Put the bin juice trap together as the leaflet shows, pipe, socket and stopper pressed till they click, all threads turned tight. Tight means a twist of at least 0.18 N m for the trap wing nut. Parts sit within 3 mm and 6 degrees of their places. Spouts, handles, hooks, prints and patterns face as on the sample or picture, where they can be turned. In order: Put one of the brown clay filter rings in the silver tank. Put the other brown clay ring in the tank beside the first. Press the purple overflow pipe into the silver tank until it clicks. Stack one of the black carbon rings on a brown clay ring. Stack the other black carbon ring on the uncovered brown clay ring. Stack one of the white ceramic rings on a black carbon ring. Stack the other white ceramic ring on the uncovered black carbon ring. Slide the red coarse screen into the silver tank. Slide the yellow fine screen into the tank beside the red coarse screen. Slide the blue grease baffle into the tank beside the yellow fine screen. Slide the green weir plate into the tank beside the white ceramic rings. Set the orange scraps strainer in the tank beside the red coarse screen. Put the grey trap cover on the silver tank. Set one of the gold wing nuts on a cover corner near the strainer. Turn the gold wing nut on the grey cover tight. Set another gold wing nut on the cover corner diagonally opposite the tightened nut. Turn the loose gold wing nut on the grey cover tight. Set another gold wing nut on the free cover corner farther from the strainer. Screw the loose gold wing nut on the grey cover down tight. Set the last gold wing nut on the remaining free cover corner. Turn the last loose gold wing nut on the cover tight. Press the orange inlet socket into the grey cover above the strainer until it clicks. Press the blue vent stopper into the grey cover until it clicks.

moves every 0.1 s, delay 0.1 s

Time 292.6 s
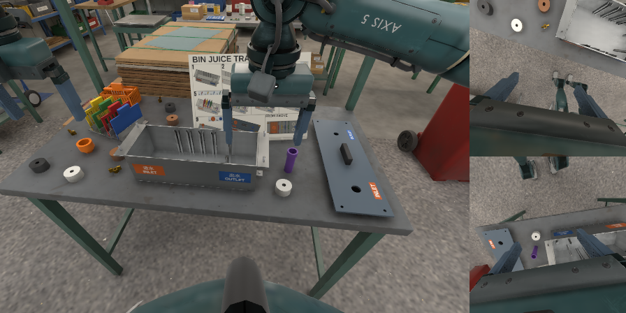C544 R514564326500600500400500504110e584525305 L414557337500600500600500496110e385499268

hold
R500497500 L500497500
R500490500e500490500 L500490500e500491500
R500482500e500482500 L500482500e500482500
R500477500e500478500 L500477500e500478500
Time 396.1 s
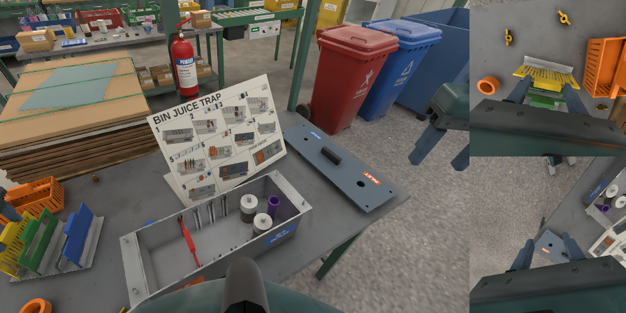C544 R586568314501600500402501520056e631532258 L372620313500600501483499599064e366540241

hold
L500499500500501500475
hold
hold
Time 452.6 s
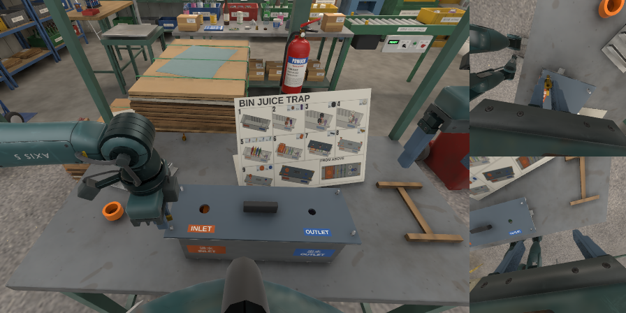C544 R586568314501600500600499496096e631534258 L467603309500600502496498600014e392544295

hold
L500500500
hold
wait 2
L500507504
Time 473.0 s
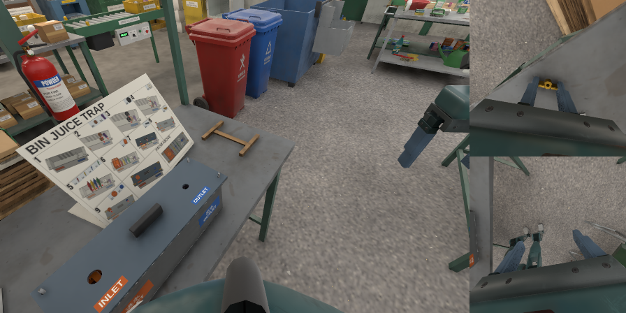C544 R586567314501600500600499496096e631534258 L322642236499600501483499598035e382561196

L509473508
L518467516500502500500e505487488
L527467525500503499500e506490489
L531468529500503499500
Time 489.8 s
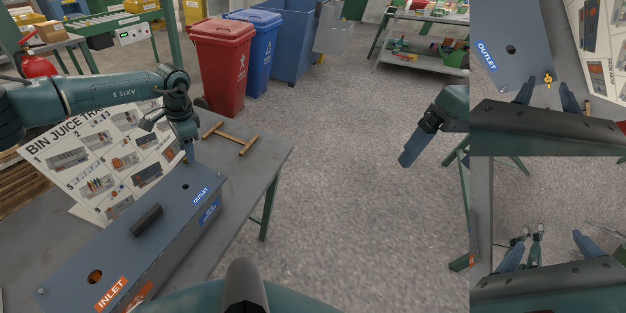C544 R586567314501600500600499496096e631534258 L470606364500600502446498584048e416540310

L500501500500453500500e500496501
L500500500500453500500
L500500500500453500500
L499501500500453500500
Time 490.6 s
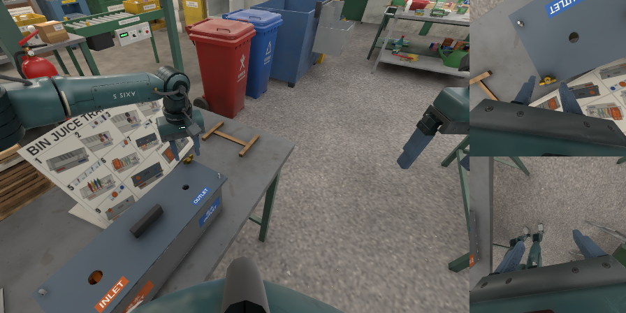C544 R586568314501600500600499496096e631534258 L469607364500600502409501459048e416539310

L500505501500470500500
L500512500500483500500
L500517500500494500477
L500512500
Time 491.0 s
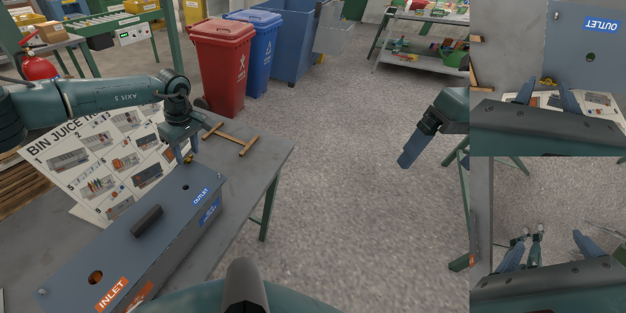C544 R586568314501600500600499496096e631534258 L470609365500600502436502424048e417541311

hold
L500500499500501500500
hold
hold
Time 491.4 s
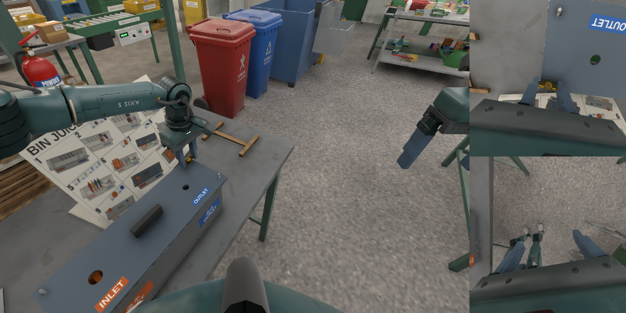C544 R586568314501600500600499496096e631534258 L469613365500600502436502423035e417542311

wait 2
L501500500500522500500
L501500500500544500500
L500500500500552500500e500497500
L500500500500553500500
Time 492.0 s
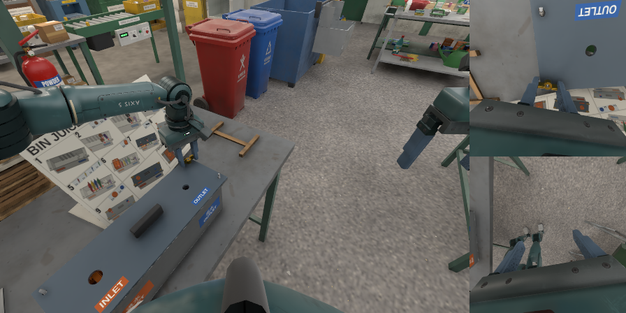C544 R586568314501600500600499496096e631534258 L470613365500600502416501445035e417543311

L500500500500553500500
L500500501500552500500
L502500502501551499500
L501500501500548500500
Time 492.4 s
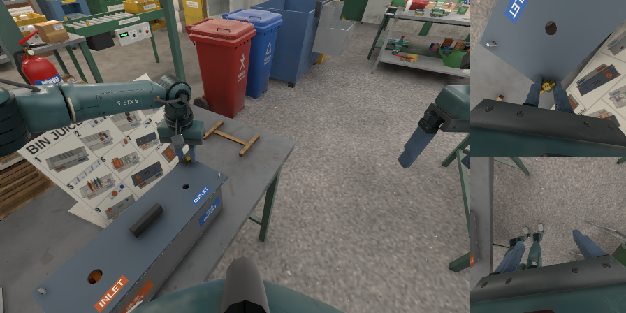C544 R586567314501600500600499496096e631534258 L469612365500600502402499521025e417541311

L500500500500529500500
L499500500500509500500
hold
hold
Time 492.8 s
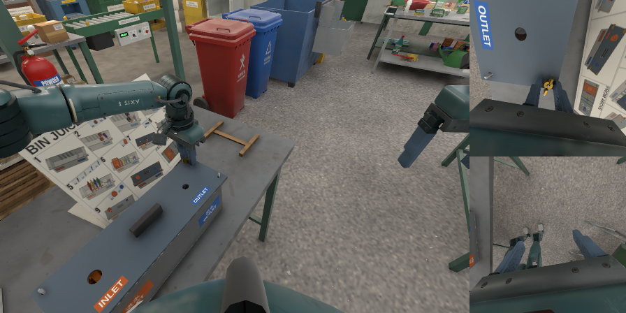C544 R586567314501600500600499496096e631534258 L470612365500600502422499562025e417542311

L500500500500500500523
hold
hold
hold
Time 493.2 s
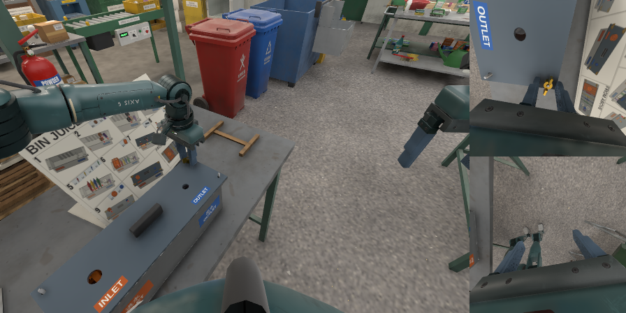C544 R586567314501600500600499496096e631534258 L470612365500600502422499562035e417542311

hold
hold
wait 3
L500494500
L500487500
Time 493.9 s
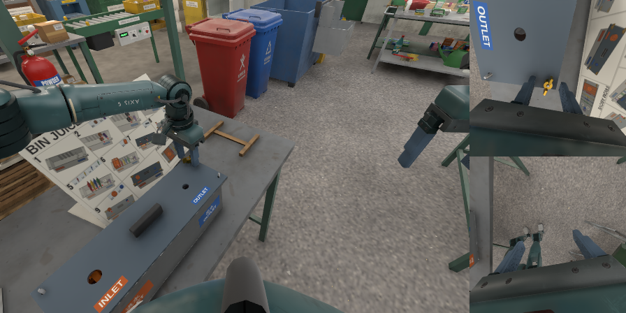C544 R586567314501600500600499496096e631534258 L470612365500600502422499562048e417542311

L500484500
L501486500
L501491500
hold
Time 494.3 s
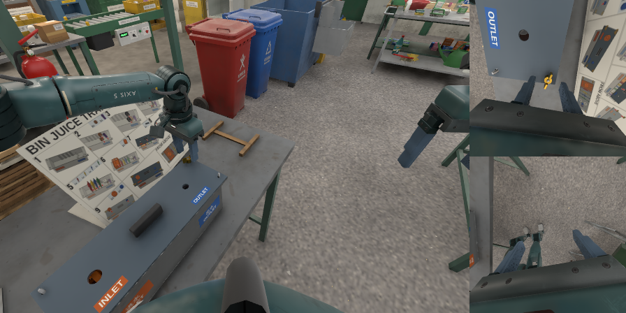C544 R586567314501600500600499496096e631534258 L470606365500600502422499562048e417539311

hold
hold
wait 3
L500500500500491500500
L500501500500480500500
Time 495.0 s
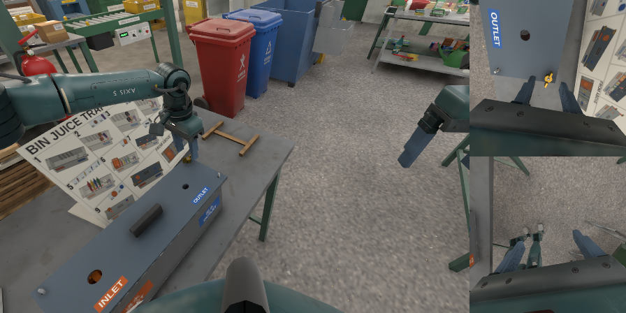C544 R586567314501600500600499496096e631534258 L470605365500600502421499561048e417539310

L499501500500468500500
L499501500500459500500
L500501500500455500500
L500501500500454500500
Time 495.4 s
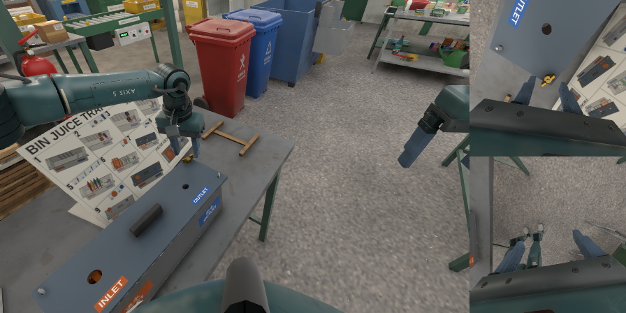C544 R586567314501600500600499496096e631534258 L470606365500600502401500513048e416539310

L500501500500453500500
L499502500500454500500
L499504500500462500500
L500506500500472500500
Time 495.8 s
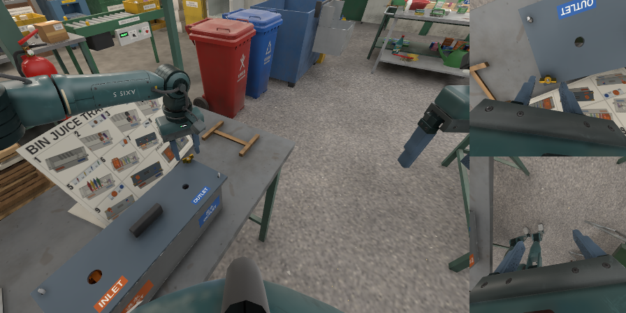C544 R586567314501600500600499496096e631534258 L469606365500600502415501448048e416539310

L500512500500484500500
L500517500500495500477e504503502
L500512500e504501502
L500503501500500500500e503502502
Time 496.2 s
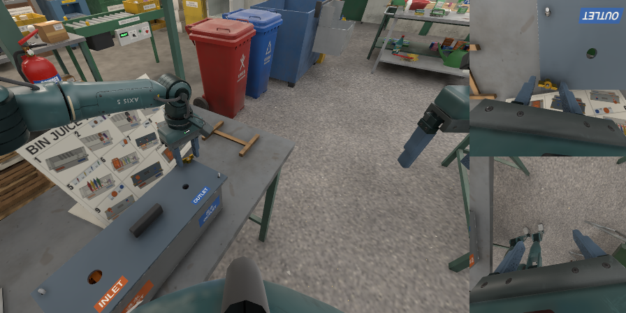C544 R586568314501600500600499496096e631534258 L469612365500600502427501432042e417541311

hold
hold
hold
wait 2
L500500500500514500500
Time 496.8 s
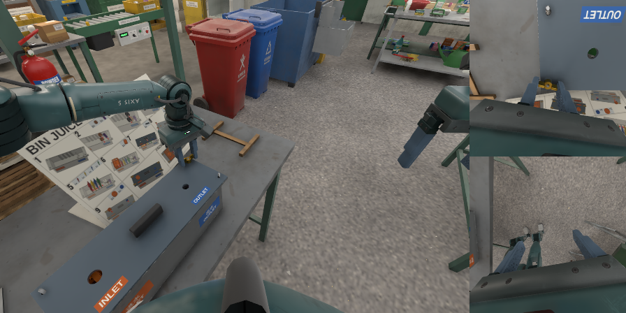C544 R586567314501600500600499496096e631534258 L469612365500600502427501432035e418541311

L500500500500525500500
L501500500500520500500
L501500500500509500500
hold
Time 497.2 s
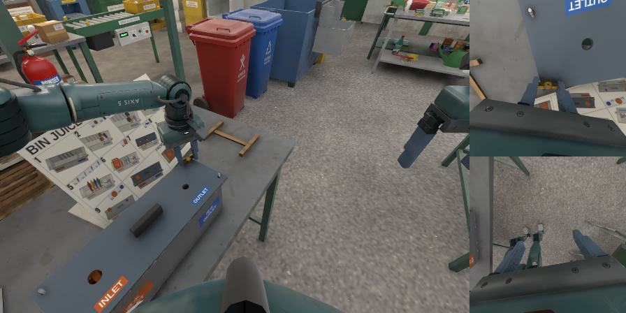C544 R586567314501600500600499496096e631534258 L469612365500600502414501450035e417541311

hold
L500500500500507500500
L500500500500512500500
L500500500500509500500
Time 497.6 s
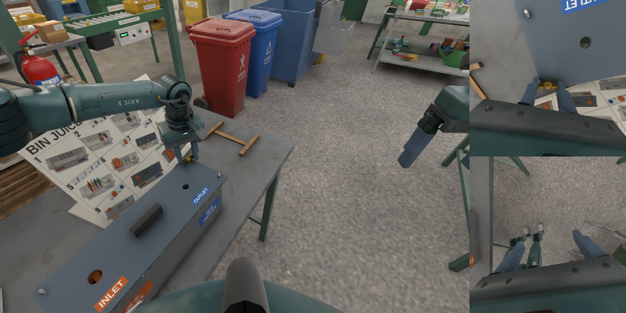C544 R586567314501600500600499496096e631534258 L469612365500600502411501454035e417541311

hold
hold
L500500500500521500500
L500500500500543500500
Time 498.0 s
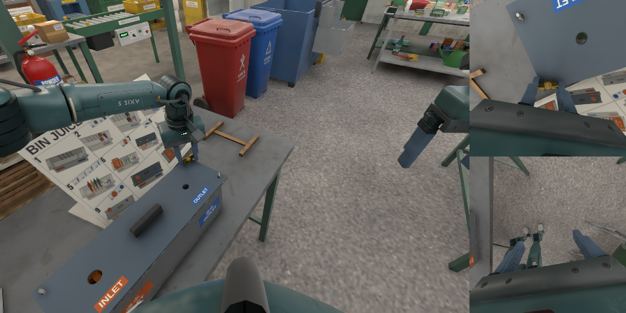C544 R586567314501600500600499496096e631534258 L469612365500600502408501461034e417542311

L500500500500550500500
L500501500500549500500
L499501499499549500500
L499500499499539500500
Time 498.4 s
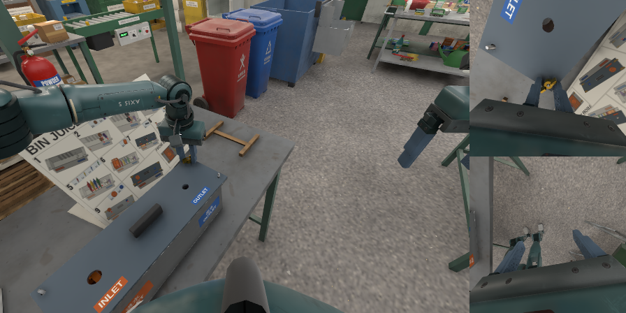C544 R586568314501600500600499496096e631534258 L470612365500600502402499520025e417542311

L500500500500518500500
hold
hold
L500500500500500500523
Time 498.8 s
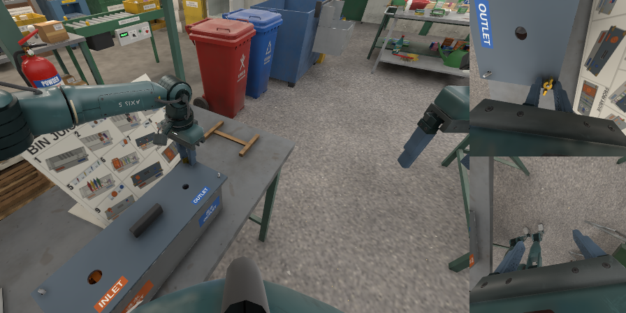C544 R586568314501600500600499496096e631534258 L469612365500600502420499560025e417543311

hold
hold
hold
hold
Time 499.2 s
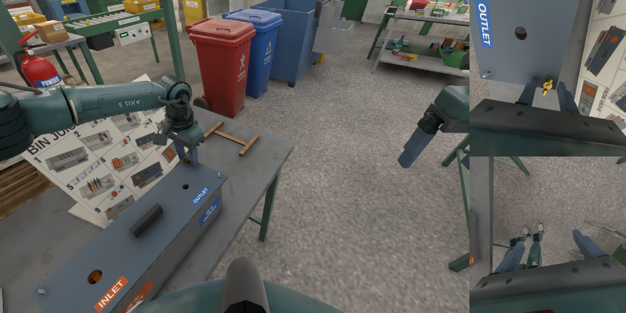C544 R586568314501600500600499496096e631534258 L469612365500600502420499560044e417543311

hold
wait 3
L500494500
L500486500
L500483500
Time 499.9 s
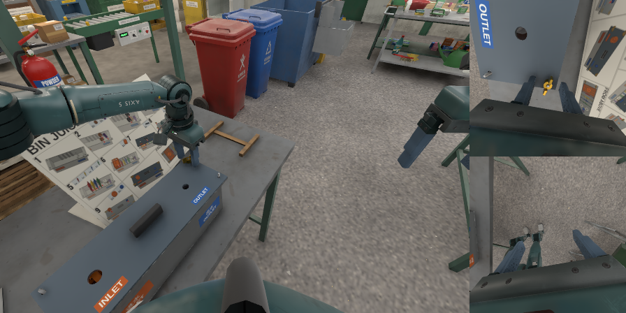C544 R586568314501600500600499496096e631534258 L469611365500600502420499560048e417542311

L501486499
L500491499
L500497500
hold
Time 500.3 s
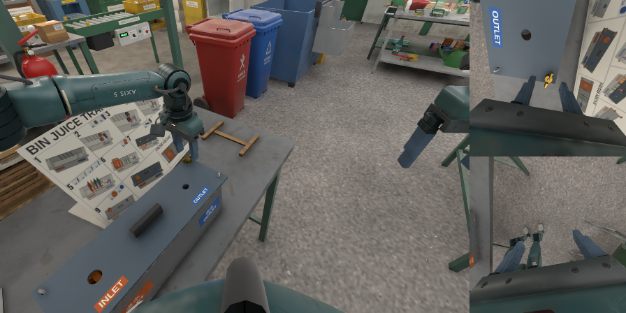C544 R586568314501600500600499496096e631534258 L470605364500600502420499560048e416540310

hold
hold
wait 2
L500500500500491500500
L500500500500480500500
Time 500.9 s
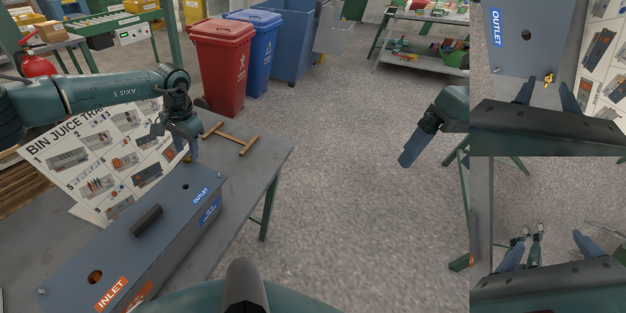C544 R586567314501600500600499496096e631534258 L470605365500600502419499559048e417540311

L500501500500469500500
L500501500500461500500
L499501500500457500500
L499501500501455500500
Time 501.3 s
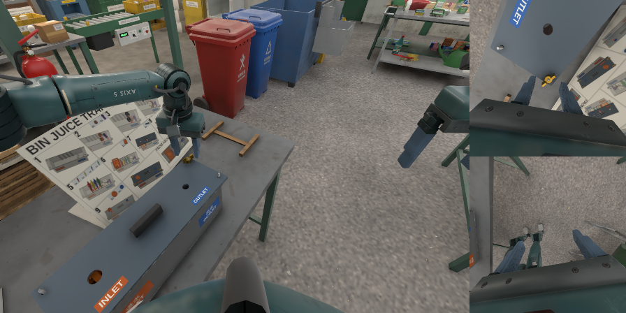C544 R586568314501600500600499496096e631534258 L470606365500600502401500512048e417540311

L500501500501454500500
L500502501500456500500
L500504501499464500500
L500507500500474500500
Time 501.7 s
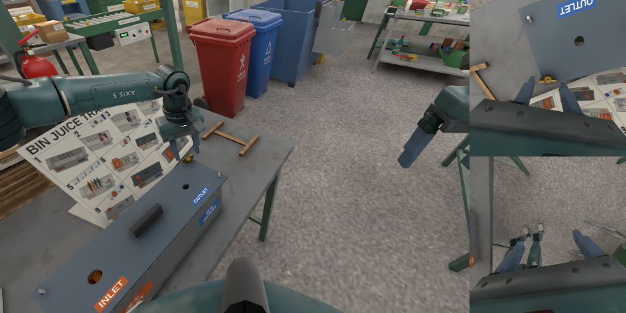C544 R586567314501600500600499496096e631534258 L469606365500600502414501449048e416540310

L500512500500485500500
L500516500500495500477
L500511500
L500504500
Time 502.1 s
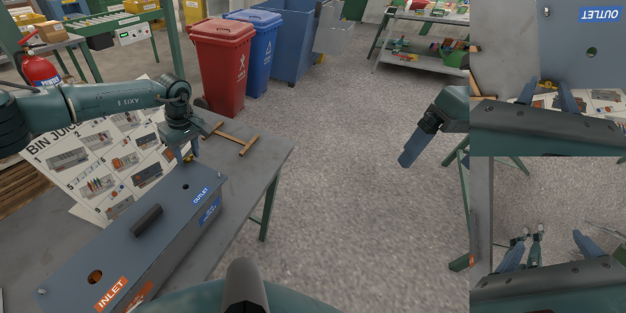C544 R586567314501600500600499496096e631534258 L470612365500600502425501434038e417542311

hold
hold
hold
L500500500500514500500
L500500500500525500500
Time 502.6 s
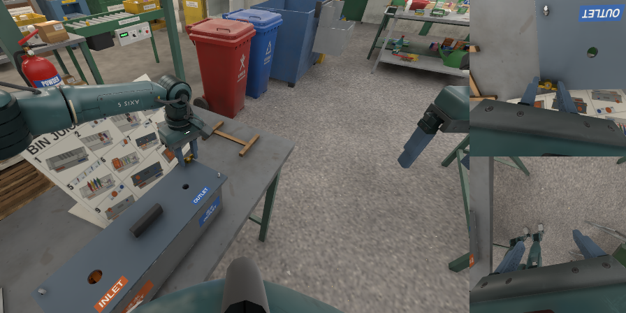C544 R586567314501600500600499496096e631534258 L469612365500600502424501435035e417543311

L501500500500520500500e502496501
L501500500500509500500
hold
hold
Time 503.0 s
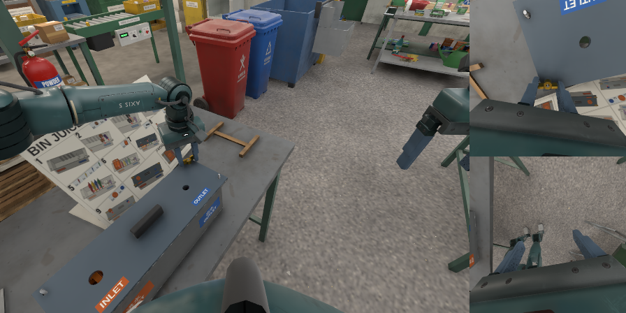C544 R586568314501600500600499496096e631534258 L469613365500600502412501453034e417543311

L500500500500507500500
L500500500500512500500
L500500500500509500500
hold
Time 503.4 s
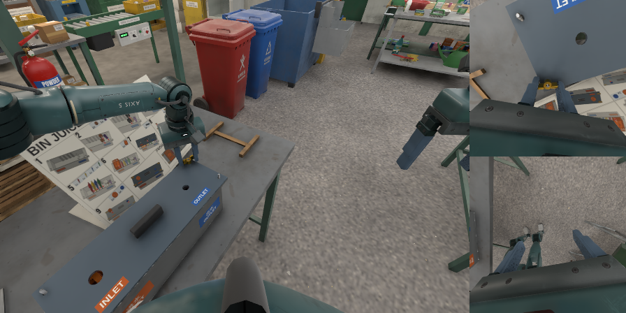C544 R586568314501600500600499496096e631534258 L469613365500600502407501463034e417543311

hold
L500500501500521500500
L500500501500542500500
L501500500500549500500
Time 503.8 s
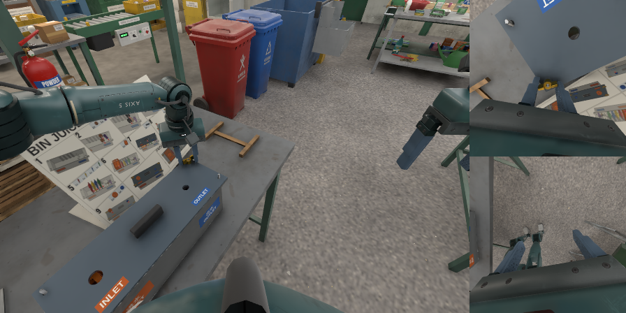C544 R586568314501600500600499496096e631534258 L469613365500600502401500485032e417543311

L500500500500549500500
L499500499500550500500
L500500499500539500500
L500500500500518500500
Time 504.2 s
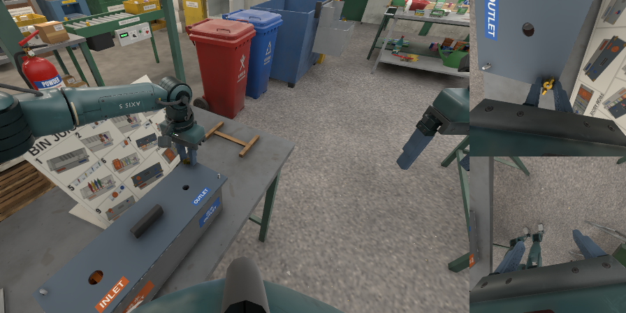C544 R586568314501600500600499496096e631534258 L470613365500600502417499555025e417544311

hold
hold
L500500500500500500523
hold
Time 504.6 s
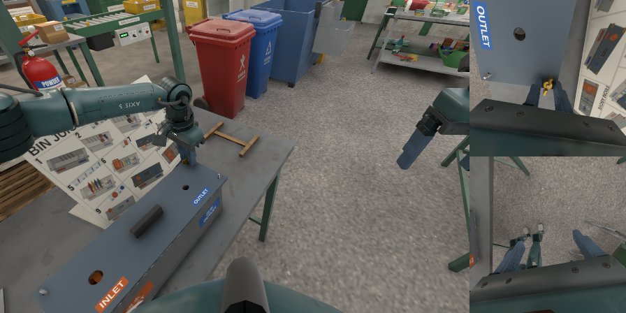C544 R586568314501600500600499496096e631534258 L469613365500600502422499562025e417544311

hold
hold
hold
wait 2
L500494500
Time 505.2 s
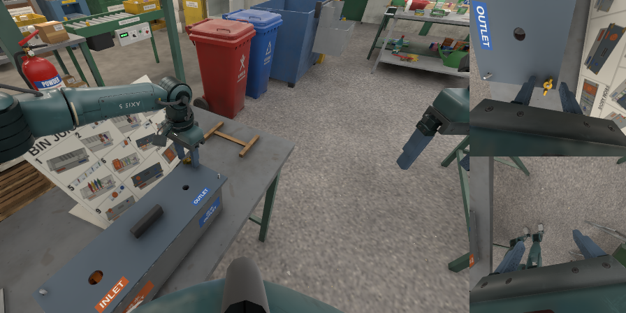C544 R586568314501600500600499496096e631534258 L469613365500600502422499562048e417544311

L500487500
L500484500
L500486499
L500491499
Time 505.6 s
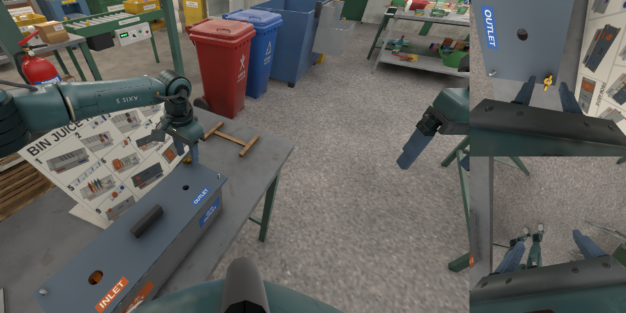C544 R586568314501600500600499496096e631534258 L470608365500600502422498562048e417541311

hold
hold
hold
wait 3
L500500501500491500500
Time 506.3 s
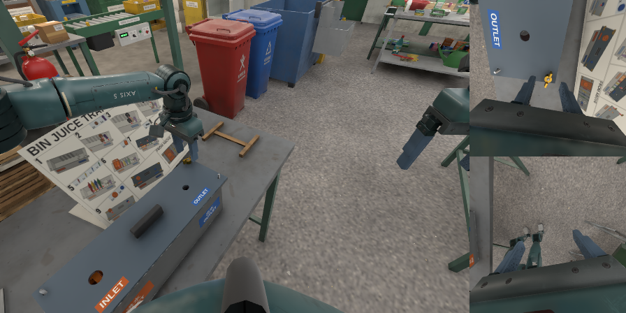C544 R586568314501600500600499496096e631534258 L470606364500600502422498562048e416540310

L500500501500479500500
L500501500500468500500
L500501500500460500500
L500501500500455500500
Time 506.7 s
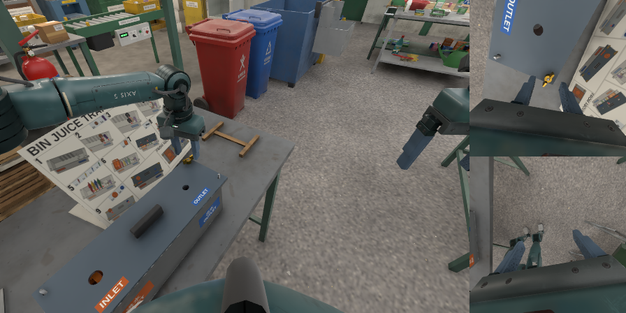C544 R586568314501600500600499496096e631534258 L470606365500600502405499530048e416540310

L500501500500453500500
L500502500500452500500
L500502501500454500500
L500503501500462500500
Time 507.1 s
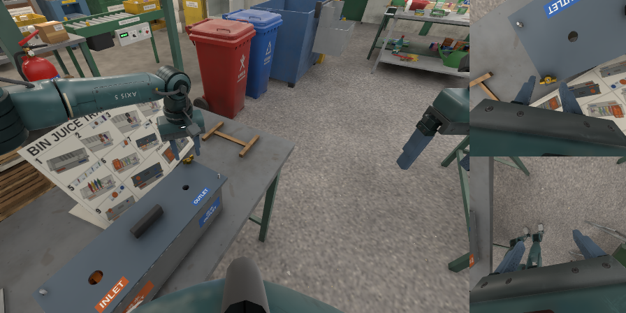C544 R586568314501600500600499496096e631534258 L470607365500600502408501461048e417541310

L500506500500472500500
L500512500500484500500
L500517500500495500477
L500513500
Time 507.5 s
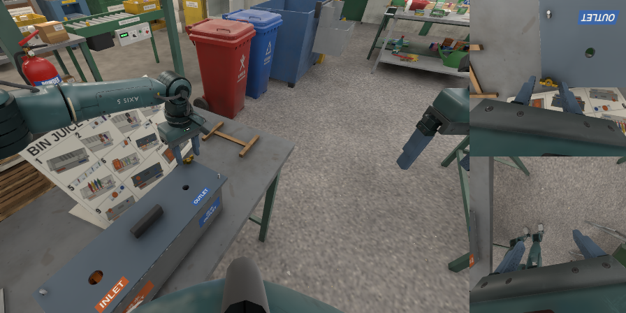C544 R586568314501600500600499496096e631534258 L470611365500600502427501432047e417542311

hold
hold
hold
hold
L501500501500514500500
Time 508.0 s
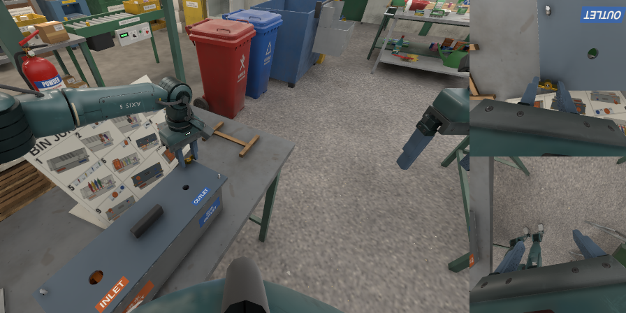C544 R586568314501600500600499496096e631534258 L469613365500600502427501432035e417544311

L501500501500525500500e502496501
L501500500500521500500
hold
hold
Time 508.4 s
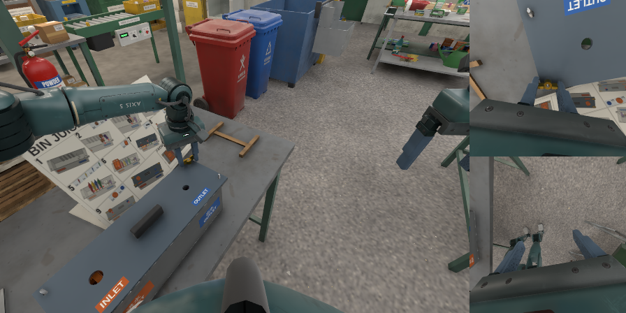C544 R586569314501600500600499496096e631534258 L469613365500600502413501450035e418543311

hold
L501500501500502500514
hold
hold
hold
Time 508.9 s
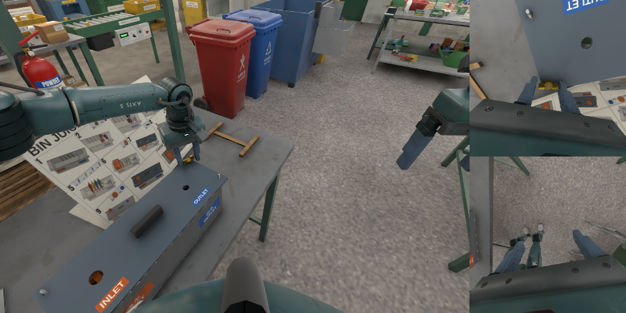C544 R586569314501600500600499496096e631534258 L470613365500600502413501452046e418543311

L500492499
L500478500
L499464500500500500506
L498454499
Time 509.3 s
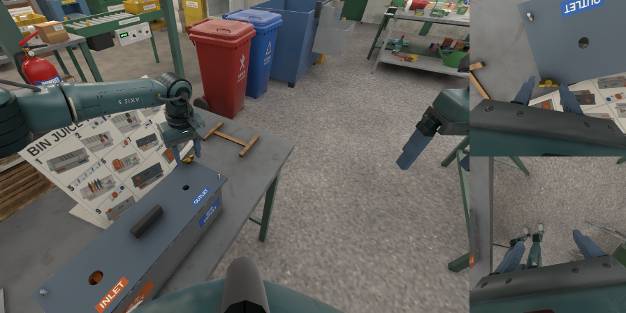C544 R586569314501600500600499496096e631534258 L470609365500600502412500452048e417541311

L489457492500502500500
L474471482500504500500
L462485474499506500500
L457495471499507500500
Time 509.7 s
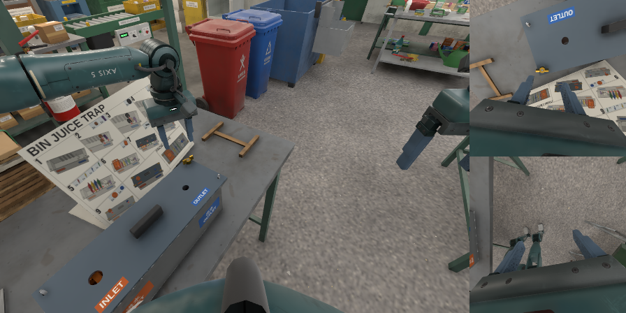C544 R586569314501600500600499496096e631534258 L464592361499600502411500454054e409533307

L457499470500507500500
L457501469500507500500
L456501469499507500500
L456501470499507500500
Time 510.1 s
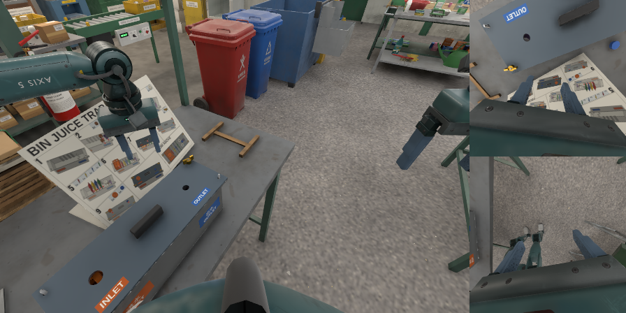C544 R586569314501600500600499496096e631534258 L445591348500600502407501464054e390533294

L456500470499507500500
L456500470499507500500
L456500471500507500500
L456500472500507500500
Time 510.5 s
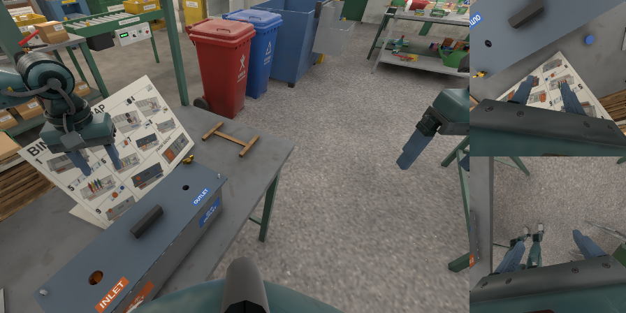C544 R586569314501600500600499496096e631534258 L425591335500600501403500474054e376535276

L454500474499507500500
L453500477499507500500
L451500481500507500500
L449500486500507501500
